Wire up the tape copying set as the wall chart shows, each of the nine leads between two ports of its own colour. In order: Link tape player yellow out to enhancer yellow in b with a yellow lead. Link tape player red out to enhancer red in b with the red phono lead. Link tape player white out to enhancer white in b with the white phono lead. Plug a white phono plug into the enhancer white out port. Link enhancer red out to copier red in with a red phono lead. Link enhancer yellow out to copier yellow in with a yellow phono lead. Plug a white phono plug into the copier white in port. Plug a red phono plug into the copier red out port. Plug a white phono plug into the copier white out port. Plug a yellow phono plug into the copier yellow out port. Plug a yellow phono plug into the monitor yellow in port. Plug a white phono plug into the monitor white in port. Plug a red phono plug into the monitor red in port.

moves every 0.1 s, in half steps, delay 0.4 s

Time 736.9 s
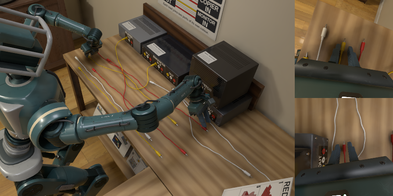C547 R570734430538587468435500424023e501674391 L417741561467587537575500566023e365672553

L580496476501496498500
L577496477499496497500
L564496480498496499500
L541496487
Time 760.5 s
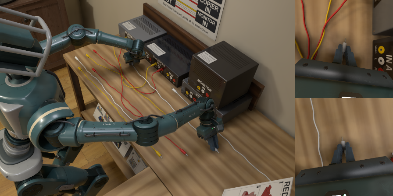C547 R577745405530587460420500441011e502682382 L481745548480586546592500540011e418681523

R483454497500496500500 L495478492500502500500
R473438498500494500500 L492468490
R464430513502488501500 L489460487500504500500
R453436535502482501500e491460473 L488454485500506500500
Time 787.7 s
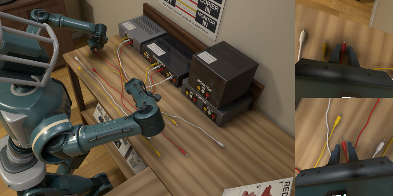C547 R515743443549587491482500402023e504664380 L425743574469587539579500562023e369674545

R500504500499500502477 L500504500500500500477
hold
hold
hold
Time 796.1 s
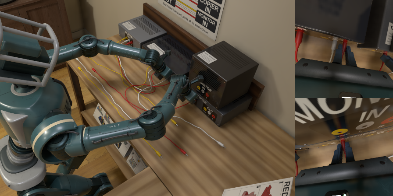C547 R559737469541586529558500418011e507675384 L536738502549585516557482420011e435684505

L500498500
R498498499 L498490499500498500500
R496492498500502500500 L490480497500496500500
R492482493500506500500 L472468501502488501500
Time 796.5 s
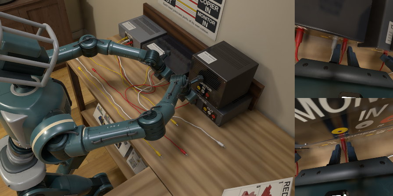C547 R558737469541586529558500418020e507675384 L536737502549586516557483420020e435684505

R488474489500510500500 L450460509502478501500
R483472482500518500500e496470491 L423464529501468503500
R480470478499528502500 L401478549503462504500
R476474473499536502500 L388490560503456504500e437456561
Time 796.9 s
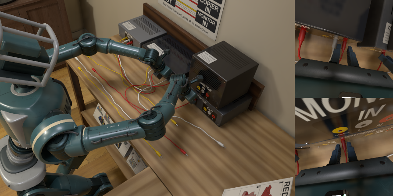C547 R558736468542586529557500418020e507675384 L534735501549585517559483421020e434682506

R475482471500542500503 L382496563502454505503e438464555
R474490468500546500500 L379498564502452505500e437470550
R476494469499548502500 L380500567502452505500e436478547
R474498468499550502500 L380500567501452507500e433482543
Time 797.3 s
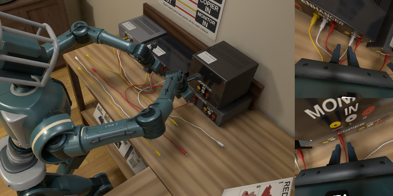C547 R554730464545587521543500410020e506669382 L517728508542586530576485437020e426673516

R474498468499550502500 L379500564501454507500e433484539
R475498466499548502500 L379500564501454507500
R477496467500548500500 L380498567501452507500
R477498467500548500500 L380498567501452507500
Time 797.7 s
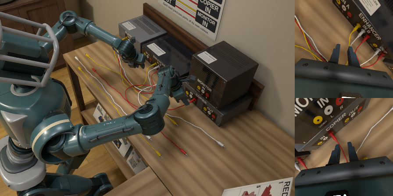C547 R549728457550587505510500401023e504665382 L492728522527586543593488466023e412666528

R474498468500548500500 L379500564499454506500
R474498468499548502500e495492513 L379500564499454506500
R476500469499548502500 L381498565499454506500
R478506470499548502500 L381498565499454506500
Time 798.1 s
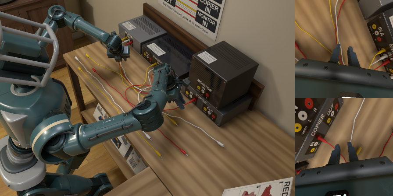C547 R544727450548587488475500403023e504663384 L467727535508586550600492499023e397664536

R479514472500544500500 L382500563497454505500e414514512
R484518480500536500500 L389504558497456505500e424514506
R488522484500528500500 L402512551497458505500
R493524492499520502500 L430524537497466505500
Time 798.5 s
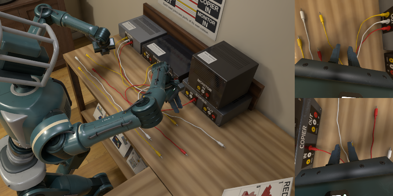C547 R539727443541587472443500418023e503661386 L441727548489587549595495531023e379665542

R497522496499512502500 L456532522500474504500
R498516499 L481530510501484503500
R500508500500502500500 L494520503499492502500
L500510500
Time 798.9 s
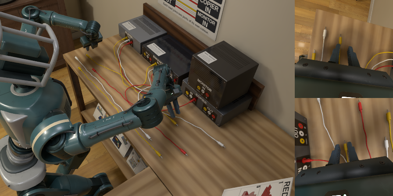C547 R536731439533587463424500435023e503663388 L419728560472587540581499559023e362669544

hold
hold
hold
R498516504 L501514503501500498500
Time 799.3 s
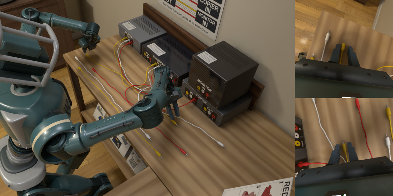C547 R535734439531587461422500438023e504666389 L416733562467587537575500566023e360672544

R498532508501498498500 L499530506
R500546509 L497544505
R502548505e501518514 L497548505
R501540503 L499540502
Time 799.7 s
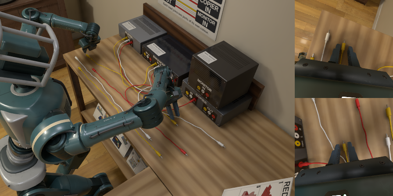C547 R535734439531587461422500438023e504666389 L416734562466587537575501567023e360672544

R500524500 L499526502
L502510501
L500504500
hold
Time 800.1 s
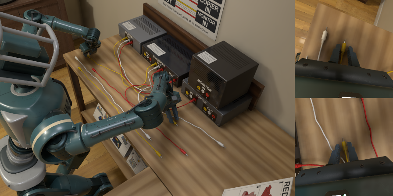C547 R535742440531587462422500437023e504669391 L415742563467587537575500567023e361675545

R501504498498500499478 L500504500501500498477
hold
R502504501500500500500
hold
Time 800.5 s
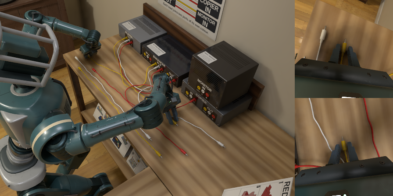C547 R535745441532587462422501437023e504671392 L415745563467587537575500567023e362676545

hold
hold
R498498499 L499492497
R495490497500498500500 L497478494500502500500
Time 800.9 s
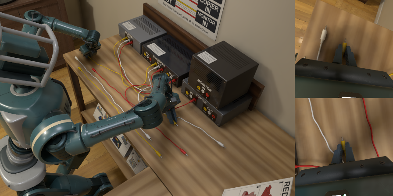C547 R535745440532586461422500437011e504671392 L415745563467586538574499567011e361676545

R490476497 L492456485500504500500e484482496
R485462499500498500500 L494440478500506500500
R482452499500494500500 L506432472500512500500
R481446501500490500500 L525434463502520501500
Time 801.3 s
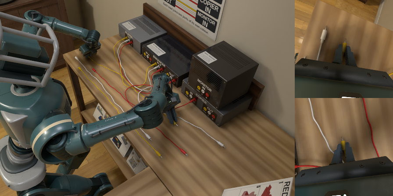C547 R535745440532586461422500437011e504670392 L415744562467587538575499567011e361676545

R486444508500482500500 L557446454502532501500
R491444516500472500500 L588460447499542502500
R499450527500462500500 L607470445499546502500e585462489
R505458537500454500500e491474495 L613476443500548500500e586464483
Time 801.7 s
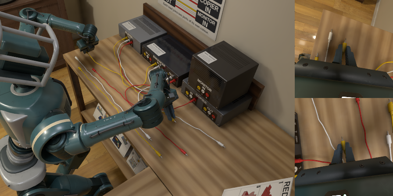C547 R531736440534586462425500434011e504666390 L415731557470587540579499561011e358672544

R511468542500448500500e492480498 L617482443501550498500e586472480
R515476544500446500500 L617486443500552500500e583480477
R516486545501446498500 L619490444500552500500e582488474
R516492545501446498500 L620494442498552499500e580492470
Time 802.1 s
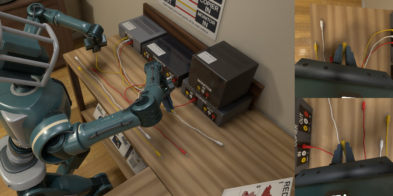C547 R530725444541587471441500419011e502660387 L434723546483586548594500535011e370665543

R516498545500446500500 L620500442499550497500
R516506545500446500500 L620504442501550498500
R517514544501446498500 L619510444501550498500
R517522544501446498500 L620514442501552498500
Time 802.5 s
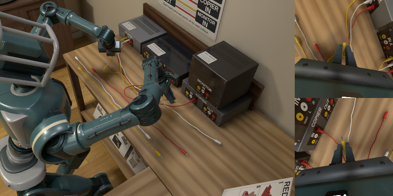C547 R533721454549586489477500403011e501658386 L459720534501586551600500498011e389660538

R519526544500446500500e509524496 L619520444501552498500
R519532544500450500500e508524502 L616522445500550500500
R522534539501458498500 L614524450500548500500
R521534532501468498500 L608528456499544497500
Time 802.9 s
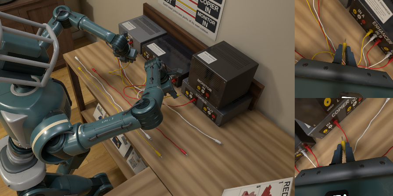C547 R536722462550586506512500401011e503661384 L481721523517586547594500467011e405661530

R521532525500478500500 L589532473499536497500
R521530520502486501500 L568536492501528498500
R516526516500490500500 L547536505501518498500
R512520511 L531534514501510498500
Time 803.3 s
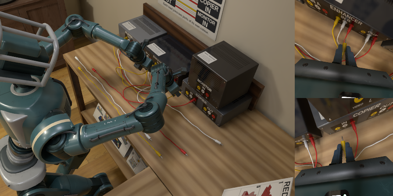C547 R541729472544586524548500413011e505666385 L509726510534587537573500432011e420667521

R508510507500498500500 L518524517501506498500
R505506503 L510516510
L504508505500502500500
hold
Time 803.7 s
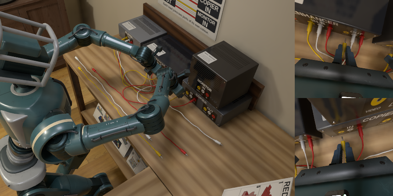C547 R544735476541586529557500418011e505672387 L522734508540587530560500420011e428675514

hold
hold
R507502504 L503502504
R514504508501500498500 L507504508503498499500
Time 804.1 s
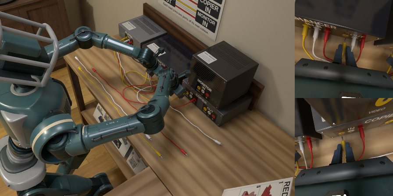C547 R545737477541586529558500418011e506673389 L524737510541586529558500418011e429678513

R514506508 L510506510
R512506507 L510506510
R513502509 L512502511
R517500511 L516500513
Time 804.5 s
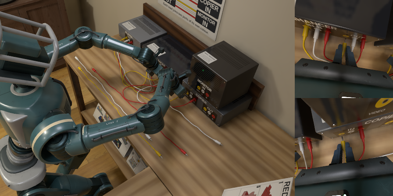C547 R546737477541586529557500418011e506673389 L524737511542586529558500419011e429678513

R523500512 L521498516
R525500513 L522498519
R523500512 L521498516
R518500510
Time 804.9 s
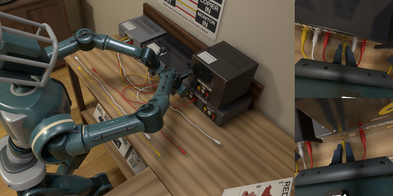C547 R548737479541586529558500418011e505675391 L526738512541586530558500419011e431679511

hold
hold
R507500504501500498500 L504498505501500498500
R500500500e500492496 L497498501
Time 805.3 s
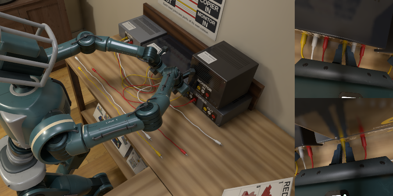C547 R550737480540587528558500418011e505676394 L528737513540587529558501419011e433681508

R498500499e500490496 L497500501500498500500
hold
R500500500500500500500
hold
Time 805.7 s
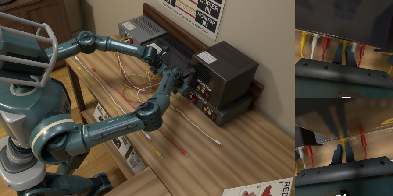C547 R550737480540587528558500418011e505676394 L528737513540587529558501419011e433681508

L497500501
hold
L497498501500500500500
hold
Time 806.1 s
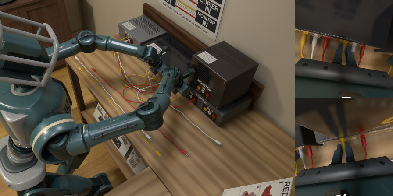C547 R550737480541587529558500418011e505675394 L528737513540587529559500419011e433680509

hold
L500500500500500500500
hold
hold
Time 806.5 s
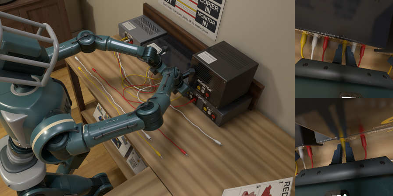C547 R550737480541587529558500418011e505675394 L528737513540587529559500419011e432680509

hold
R498500499499500502510 L500500500500500500510
R498500499499500502509 L500500500500500500509
R500498500500500500500
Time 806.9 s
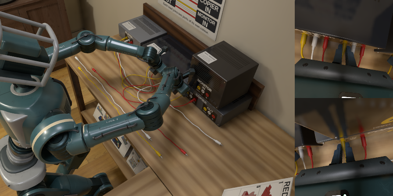C547 R550737480541587529558500418011e505675394 L528737513540587529558500419011e432681509

hold
L498498499
R498496499 L496492498
R496490495500502500500 L490482497500498500500
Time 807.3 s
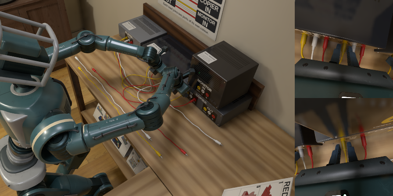C547 R550737480540587528558500418020e505675394 L528737514540587529558500419020e432681509

R495476488500506500500 L474466497500496500500
R497466476500512500500 L457450499500492500500
R507462458500524500500 L432446513500488500500
R518470437500536500503 L410452524499486502500
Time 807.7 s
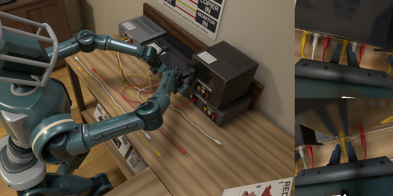C547 R550737480540587528558500418020e505675394 L528736513540587529558500419020e432680509

R533480418500544500500e502478462 L391460537499484502500
R543488407500550500500e502484462 L385462540499482502503
R550494404500552500500e502490467 L381464543500482500500
R551498402499552502500e501494469 L381466543500482500500
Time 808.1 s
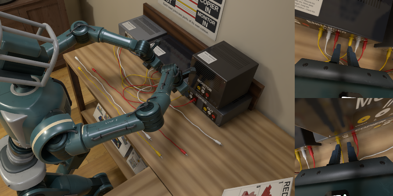C547 R551730473544587523547500411020e505671390 L517726515539587532564500423020e426672516

R552498401499554502500e501498473 L380466544499480502500
R551496402500554500500e500500475 L380466544501480503500
R551496402500552500500e502502480 L380466544501482503500
R551496402500552500500e501504485 L380464544499482502500
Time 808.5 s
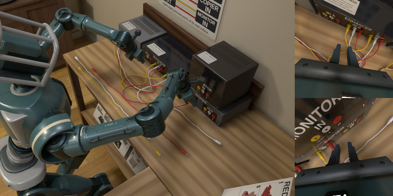C547 R559728456549587509517500401023e505668382 L496719522535586536572500430020e407664530

R547500405500550500500 L381464543499480502500
R544504410500550500500 L383466544499480502500
R539510423498544499500 L383466544499482502500
R531518439498536499500 L381466543499482502500
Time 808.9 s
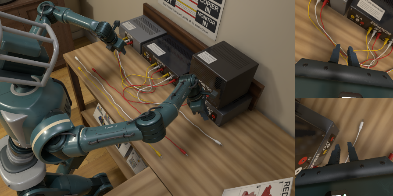C547 R571727433548587487473500404023e506667376 L468711532530586541581500441023e386661539

R520526463500526500500 L390468538501482503500
R510528481500518500500 L406472535501482503500
R504522493 L434482526499486502500
R501514498498504499500 L462490516499490502500
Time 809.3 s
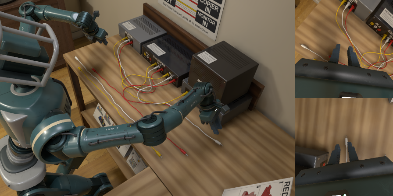C547 R580728415541587472443500418023e506670375 L443703540524587544588499453023e363663542

R500506500 L484494505
hold
hold
hold
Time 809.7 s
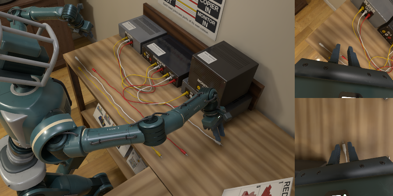C547 R582733411537587467434500425023e507674378 L427698546519587546592500462023e346669541

hold
hold
hold
R503500499
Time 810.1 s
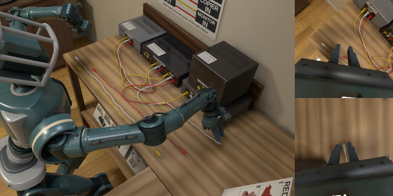C547 R582734411537587467433500426023e507675378 L425698547518587546593500464023e345669541

hold
hold
hold
R497516505
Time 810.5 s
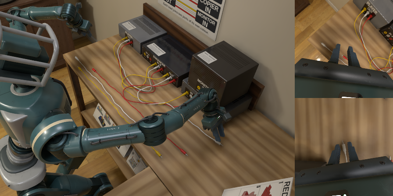C547 R582734411537587467433500426023e507675378 L425698547518587546593500464023e345669541

R496530512500498500500
R498544512e501514512
R500546509
R498538504
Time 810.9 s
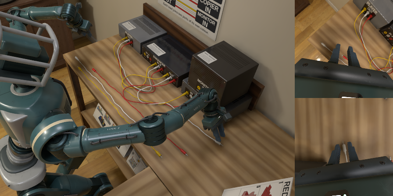C547 R582734411537587467433500426023e507675378 L425698547518587546593500464023e345669541

R499526502
R500512500
hold
hold
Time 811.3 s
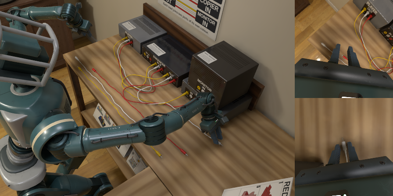C547 R582743413537587467434500425023e508678381 L425698547518587546593500464023e345669541

R500504500502500501477
hold
R501504503500498500500
hold
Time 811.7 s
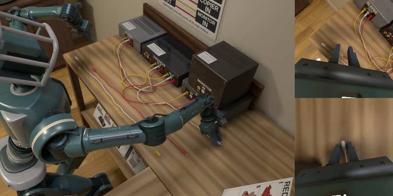C547 R582745413538587467434500425023e508680381 L425698547518587546593500464023e345669541

hold
R500504500
hold
hold
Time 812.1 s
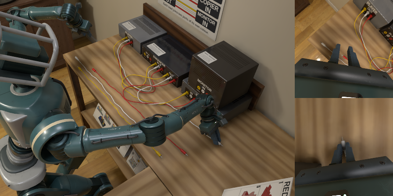C547 R582745413537587467434500425011e508680381 L425698547518587546593500464023e345669541

R496494500
R489480499500498500500
R481454497500496500500
R472436496500494500500
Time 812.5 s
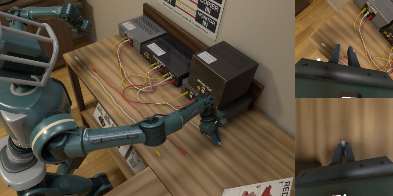C547 R582745413538587467434500425011e508680381 L425698547518587546593500464023e345669541

R461428509500486500500e491450459
R451430523499474502500e487448461
R437438550499458502500e487454466 Le496494498
R428450575500444500500e488464471
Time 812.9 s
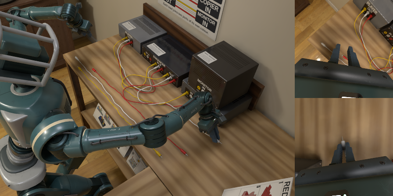C547 R579738413539587468436500423011e508676377 L425698547518587546593500464023e345669541

R423464595500434500500e490472485
R427478606501428503500e494484499
R435496615501424503500e499494515
R444512620500426500500
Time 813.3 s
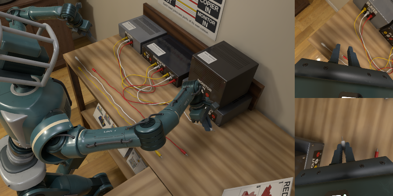C547 R569726418544587475451500413011e505666368 L425698547518587546593500464023e345669541

R453528620500428500500
R465536615502432501500
R482542595502446501500e506526547
R498546574501460498500
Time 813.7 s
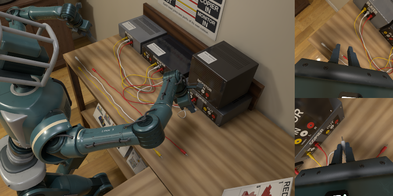C547 R552721443549587503507500400011e504662368 L425698547518587546593500464023e345669541

R513544548501476498500
R521538528502488501500
R520526513502494501500
R512516507
